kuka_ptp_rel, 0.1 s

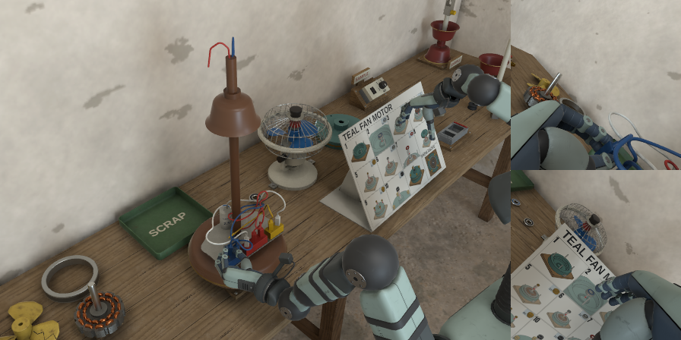R joints 170 19 31 76 59 -49 -41, 500 -241 313, 0 0 -100, 100 0 0, 81, tips 13 -10 103, 18 89 104, 3 90 105, -11 90 102. L joints 160 10 -9 133 11 63 93, 552 314 166, 94 -35 -3, -35 -94 0, 7, tips 11 -28 104, 20 -46 106, 6 -49 105, -8 -36 48. Torso joints 475. Camera -159 769 1060, 63 -47 -61, -60 -80 0

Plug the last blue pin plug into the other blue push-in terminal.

L: PTP_REL {A1 0.01, A2 0.01, A3 0.10, A4 -0.07, A5 0.16, A6 -0.08, A7 0.09}
L: GRIP(0.0)
